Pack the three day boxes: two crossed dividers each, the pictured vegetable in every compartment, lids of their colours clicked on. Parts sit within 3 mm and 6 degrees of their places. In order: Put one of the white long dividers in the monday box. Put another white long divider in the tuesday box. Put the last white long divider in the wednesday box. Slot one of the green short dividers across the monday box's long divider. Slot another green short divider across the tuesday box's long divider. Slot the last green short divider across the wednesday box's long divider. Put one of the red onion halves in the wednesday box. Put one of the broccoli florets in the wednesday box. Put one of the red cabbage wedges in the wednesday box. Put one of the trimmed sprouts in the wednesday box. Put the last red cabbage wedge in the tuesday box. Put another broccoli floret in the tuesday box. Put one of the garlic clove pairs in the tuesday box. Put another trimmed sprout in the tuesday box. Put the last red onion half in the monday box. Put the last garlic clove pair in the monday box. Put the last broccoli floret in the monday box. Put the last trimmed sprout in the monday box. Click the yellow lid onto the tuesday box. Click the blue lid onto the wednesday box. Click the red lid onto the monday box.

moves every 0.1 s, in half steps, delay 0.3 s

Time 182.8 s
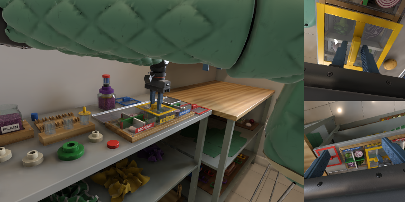C517 R558517419500600500431500427110e622474525 L506565437500600500427500569030e435489335

L503478497e500488504
L501460502
L487456521
L473464543
L458472564
L451490576e513500545
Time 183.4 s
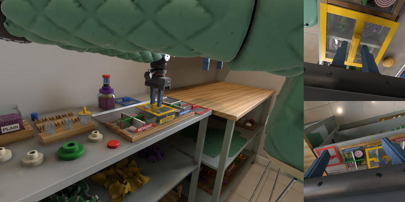C517 R558517420501600500431500427110e622472525 L506562437500600500427500569030e435485335

L446496585e514504553
L444496586e516510556
L445494583e518506556
L448502580e519516559
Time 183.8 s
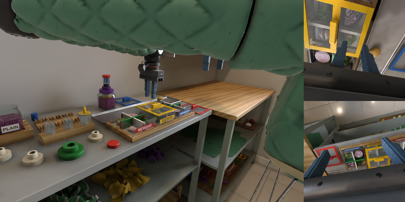C517 R558517419500600500431500427110e622473525 L499556448500600500427500569030e437483341

L446496585e522514560
L444494586e525512568
L445502583e530520568
L443496584e532512569
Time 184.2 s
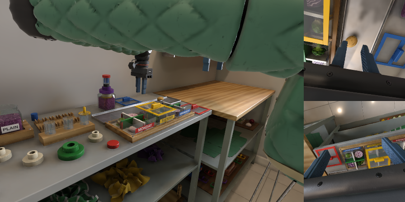C517 R558518419500600500431500427110e622473525 L487557467500600500427501569030e441484352

L446508581
L449508577501498502500
L460532559
L475546537
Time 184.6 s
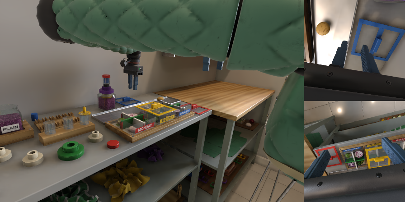C517 R558518419500600500431500427110e622474525 L473557488501600499427501569030e446486365

L488542516e520534531
L495528504e513520520
L499512498
L502506495
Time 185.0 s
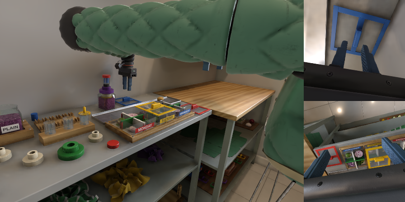C517 R558517420500600500431500427110e622473525 L464563502500600499427501568030e452491376

hold
hold
hold
hold
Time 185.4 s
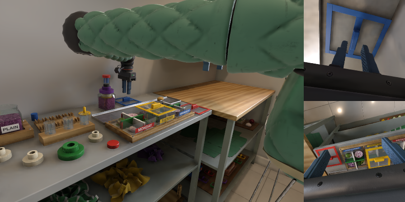C517 R558517419500600500431500427110e622473525 L464568503500600499427500568030e453492377

hold
L498496496
hold
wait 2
L501516497
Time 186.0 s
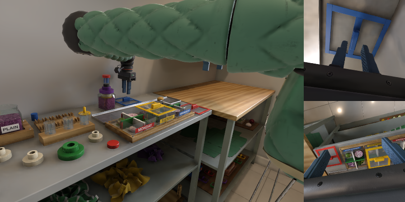C517 R558517420500600500431500427110e622473525 L463568503500600500427500568030e453492377

L503534497
L503544497
L499540498
L499534498
L501520497
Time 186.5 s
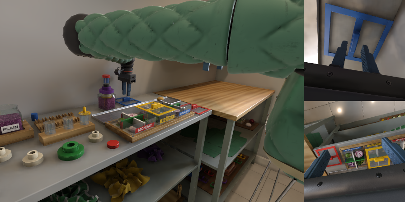C517 R558517420500600500431500427110e622473525 L463570502500600499427500568030e453495378

L501506497
L501500497
hold
hold
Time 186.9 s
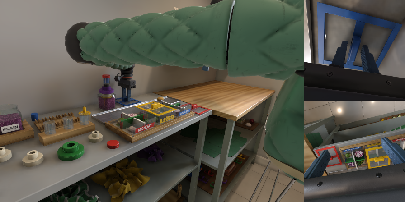C517 R558517420500600500431500427110e622473525 L463579503500600499427500568030e453499378

L501496497502500499470
hold
L500496496500500500500
hold
L501492497
